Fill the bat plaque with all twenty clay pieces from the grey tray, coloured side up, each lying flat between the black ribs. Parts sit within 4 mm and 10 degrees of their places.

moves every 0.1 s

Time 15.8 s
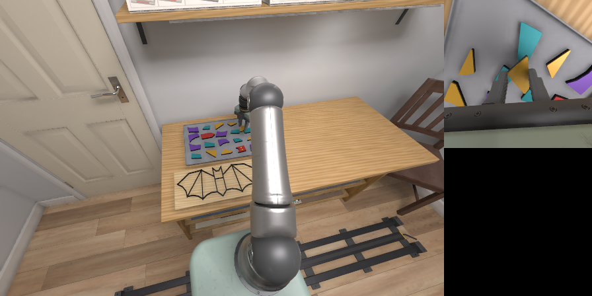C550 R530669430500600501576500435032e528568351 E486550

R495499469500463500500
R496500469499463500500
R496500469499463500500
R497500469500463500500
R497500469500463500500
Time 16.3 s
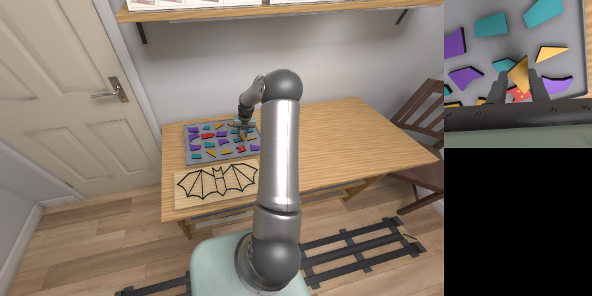C550 R527669413500600501600500501032e534555342 E486550

R496500469499463500500
R496499469499463500500
R496499470500463500500
R496500470500463500500
R496500469499463500500
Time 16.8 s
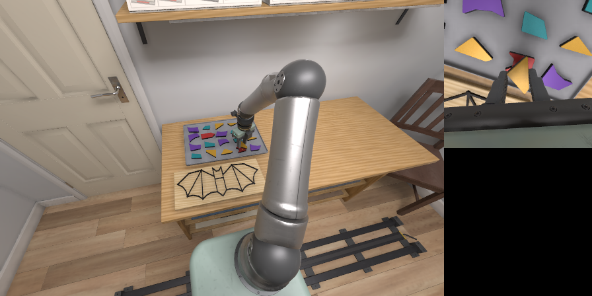C550 R525669396500600500575500566032e540546334 E486550

R497500469499463500500e515490486
R497500469500463500500
R496500469500464500500
R495500469500464500500
R496501467500466500500
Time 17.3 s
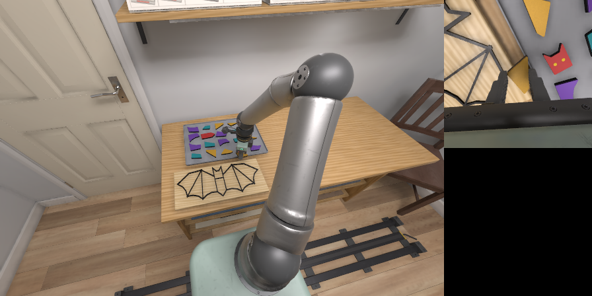C550 R523669380500600500521500598032e546541326 E486550

R496503466499470500500
R497506471499481500500
R498508479500492501500
R498505489500497501500
hold
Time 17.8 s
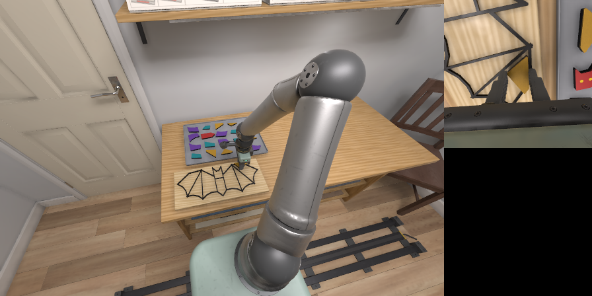C550 R521671367499600500489500599032e547538322 E486550

R500500500
hold
hold
R500502500
R500505500500500499500
R500507500
